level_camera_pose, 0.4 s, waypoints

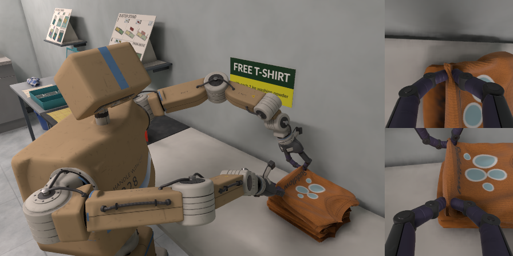R 264 662 852, 59 54 60, 64 15 -76, 2, tips 0 -10 144, 0 9 144. L 390 659 963, 49 87 5, 62 -30 -73, 1, tips 0 10 145, 0 -7 144. Base. Camera 1579, -2 44 90, 100 5 0
R566666463559554560564515424002t500500500i500500500 L598665491549587505562470427001t500500500i500500500 B500500500

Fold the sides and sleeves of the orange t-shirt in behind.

R563670466556553564563524426000t500524486i500467479 L595669494543589512563479425000t500476486i500533478
